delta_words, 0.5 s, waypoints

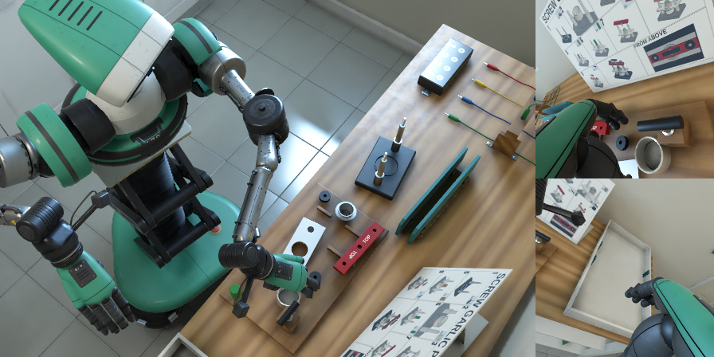R -318 1054 356, 0 100 0, 65 0 -76, 96, tips 15 -12 123, 21 106 124, 4 106 125, -13 107 122, -28 104 102. L 28 1243 437, 1 99 16, -99 -2 15, 79, tips 15 0 124, 23 -93 126, 6 -94 125, -10 -40 66, -21 -39 60. Base. Camera 2223, -1 86 50, 100 2 0

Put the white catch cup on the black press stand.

R right 0 L right 4 down 45 ccw 6 open 1t500500500i500500500m500500500r500500499l501500500 B500500500
